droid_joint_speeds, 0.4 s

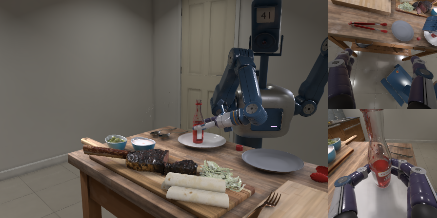R joints 148 -7 99 132 96 50, 435 -376 76, -47 -81 -34, -86 51 -2, 38, tips 0 -31 145, 12 24 146, -12 24 146. L joints 172 14 81 23 -68 39, 578 198 248, 39 -54 -75, -69 -71 14, 126, tips 0 75 145, 12 -74 147, -12 -74 147. Torso joints 554. Camera 1523 -513 384, -98 -1 -21, -1 100 0

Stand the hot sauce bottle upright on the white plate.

[0.01, -0.01, 0.00, 0.00, 0.01, -0.01, 0.81, 0.000, 0.000, 0.000, 0.000, 0.000, 0.000, 0.000, 0.000, 0.000, 0.01, 0.00, 0.01, 0.00, 0.00, 0.00, 0.00, 0.000, 0.000, 0.000, 0.000, 0.000, 0.000, 0.000, 0.000, 0.000, 0.000]
